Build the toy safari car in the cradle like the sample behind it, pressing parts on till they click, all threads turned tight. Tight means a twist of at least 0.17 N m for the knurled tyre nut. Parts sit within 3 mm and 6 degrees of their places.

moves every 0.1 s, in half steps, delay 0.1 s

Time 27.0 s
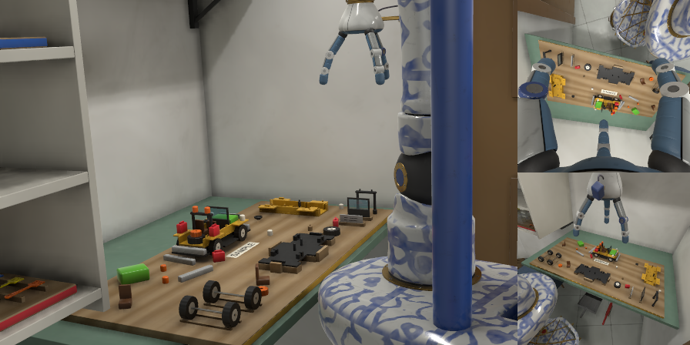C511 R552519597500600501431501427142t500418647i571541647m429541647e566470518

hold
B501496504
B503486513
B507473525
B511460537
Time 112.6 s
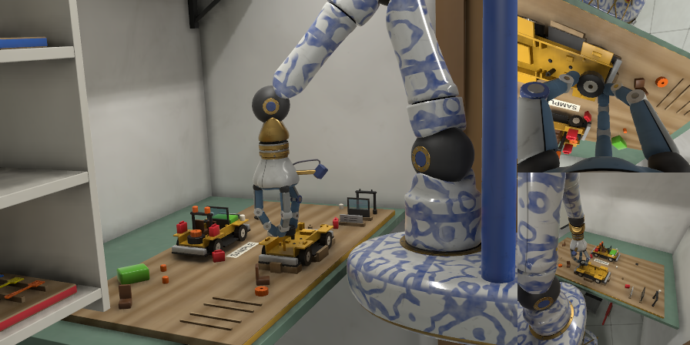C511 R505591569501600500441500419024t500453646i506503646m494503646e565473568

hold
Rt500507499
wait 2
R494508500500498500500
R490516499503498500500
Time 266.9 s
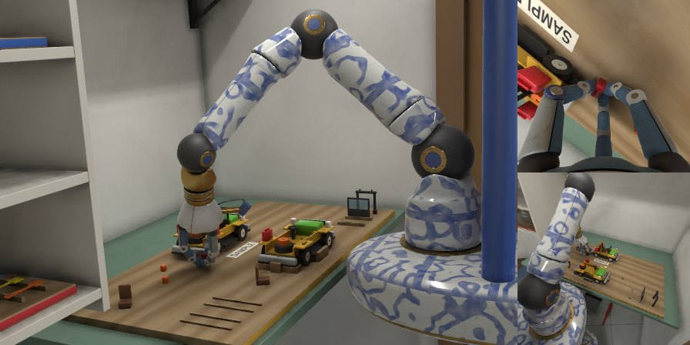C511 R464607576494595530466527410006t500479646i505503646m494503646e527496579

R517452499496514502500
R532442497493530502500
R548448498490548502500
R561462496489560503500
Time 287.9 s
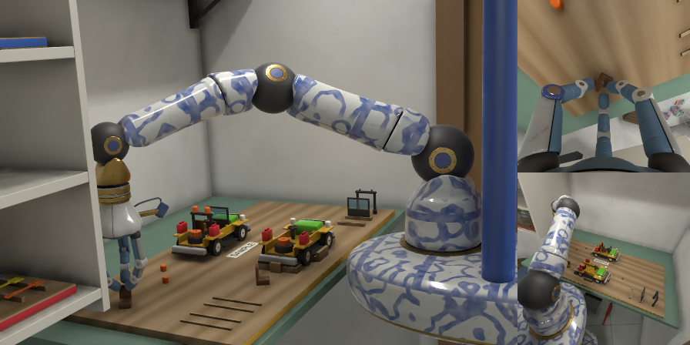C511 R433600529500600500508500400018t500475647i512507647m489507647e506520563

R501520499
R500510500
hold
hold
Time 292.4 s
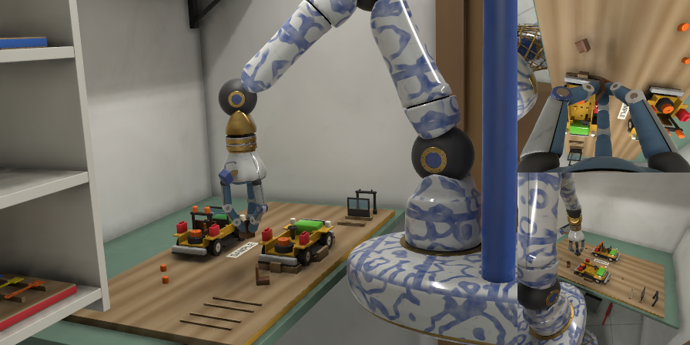C511 R490586566500600499439501579001t500485646i506502647m495502647e556475563

R555490534500570500500
R555490534500572500500
R555490534500570497500
R554490533500570497500
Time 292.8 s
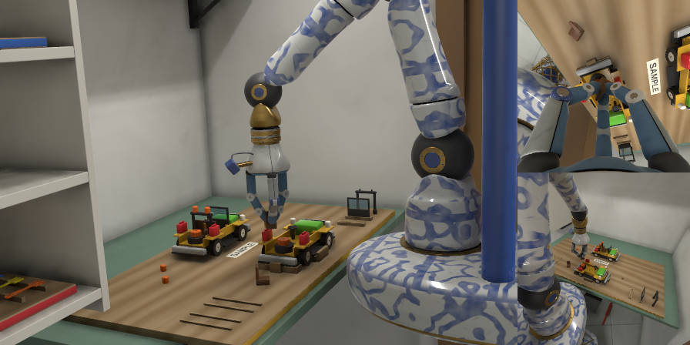C511 R502584573500600499487501599001t500485646i506502647m495502647e565472559

R554494533501568499500
R549516529501560499500
R536540523501548499500
R519546515500528500500
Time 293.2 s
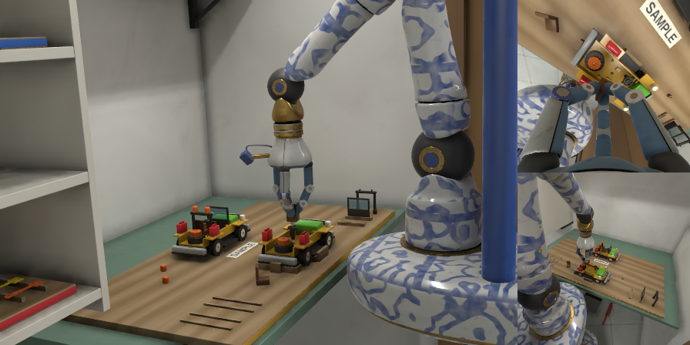C511 R513584580500600499534501594001t500485646i506502647m495502647e572470556

R507536507500512500500
R501518501
R499506499
hold
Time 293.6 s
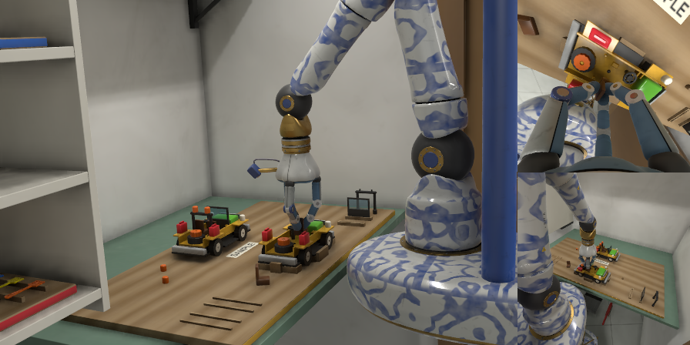C511 R516592582500600499547501588001t500485646i506502647m495502647e568471559

hold
hold
R500500500503498500500
R500502500504498498500
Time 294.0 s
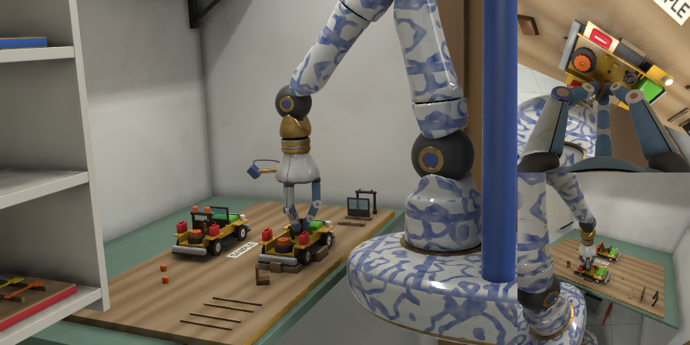C511 R516592582500600499546501589001t500485646i506502647m495502647e568471559

R500504500504498498500
R500506500504498498500
R500512500504498498500
R499520499
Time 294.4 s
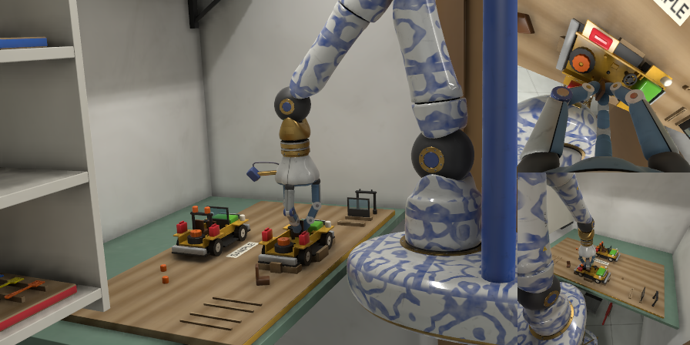C511 R516593582501600503545497589001t500485646i506502647m495502647e567471559

R500522500
R500516500
hold
R500502500
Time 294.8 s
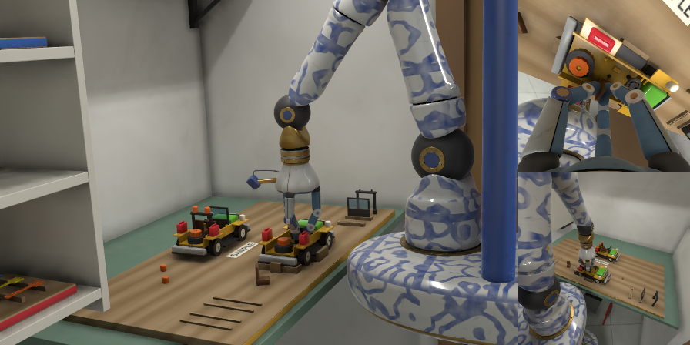C511 R516597582501600503545497589001t500486646i506502647m495502647e564472561

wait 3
Rt500522487i471484475m529484475
R500502500t500524485i469483471m532483471
R500510500i468483471m532482470
R500516500t500524485
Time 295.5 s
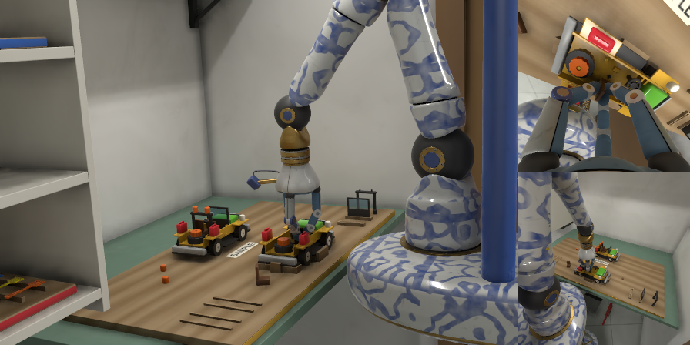C511 R516597582501600503545497589000t500486646i505502646m495502647e564472561

R500524500
R500530500
Rm531483472e484510521
R500528500
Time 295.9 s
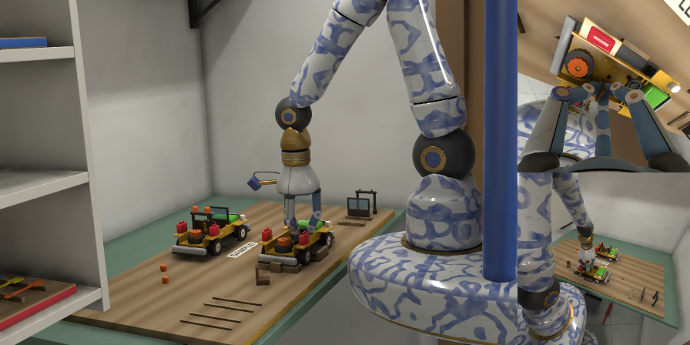C511 R516597582501600503545497589000t500486646i505502646m495501646e563472562

hold
hold
R500520500
R500510500
R500500500
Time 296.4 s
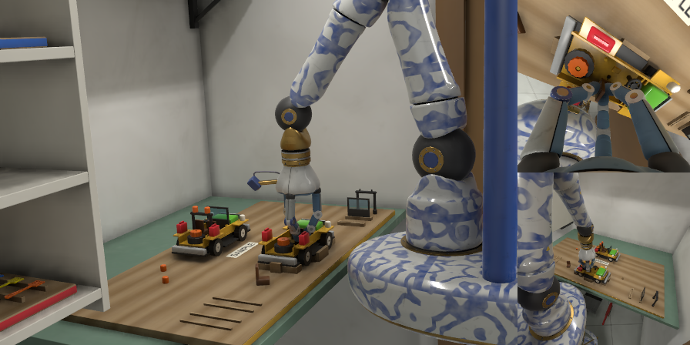C511 R516597582501600503545497589000t500486646i505502646m495501646e564473562

R500494500
R500492500m532483471
hold
hold
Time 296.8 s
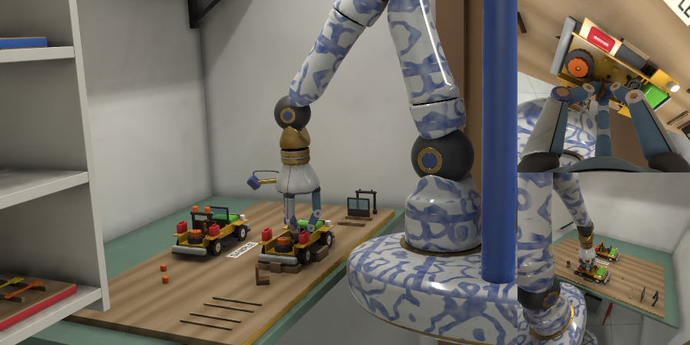C511 R516596582501600503545497589000t500486645i505502646m495502646e565472562

hold
hold
R499502499t500513494i482490488m518490488
R497504497t500499500i499500500m501500500
R499504499i501500500m499500500
